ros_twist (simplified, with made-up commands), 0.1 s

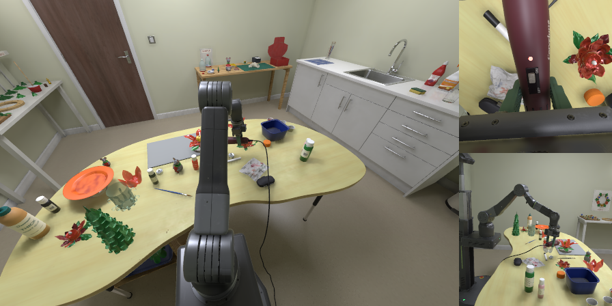R 672 -243 138, -8 -15 -99, 89 -45 0, 40. Base. Camera -85 -18 738, 73 -15 -66, -20 -98 0

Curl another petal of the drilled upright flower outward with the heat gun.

twist: {linear: {x: -0.005, y: -0.007, z: -0.001}, angular: {x: 0.00, y: 0.00, z: 0.00}}
gripper: {position: 0.000}
cmd_vel: {linear: {x: 0.000, y: 0.000}, angular: {z: 0.00}}
